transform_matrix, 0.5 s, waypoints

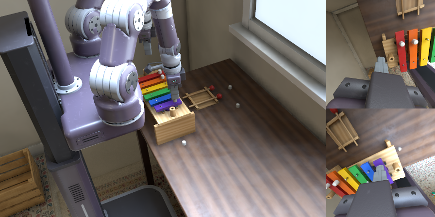R 308 51 891, 1 0 -100, -26 -96 -1, 0. L 308 342 933, 0 0 -100, -43 -90 0, 0. Base. Camera -45 -947 1743, 22 73 -65, 93 -37 -10
right matrix: 0.964 -0.264 0.008 0.308 -0.265 -0.964 0.004 0.051 0.007 -0.007 -1.000 0.891; gripper: 0.000
left matrix: 0.904 -0.427 0.000 0.308 -0.427 -0.904 0.000 0.342 0.000 0.000 -1.000 0.933; gripper: 0.000
base: 0.000 0.000 0.000

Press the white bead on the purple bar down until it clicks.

right matrix: 0.964 -0.265 0.006 0.308 -0.265 -0.964 0.002 0.050 0.006 -0.004 -1.000 0.888
left matrix: 0.904 -0.427 -0.002 0.309 -0.427 -0.904 -0.001 0.344 -0.001 0.001 -1.000 0.932
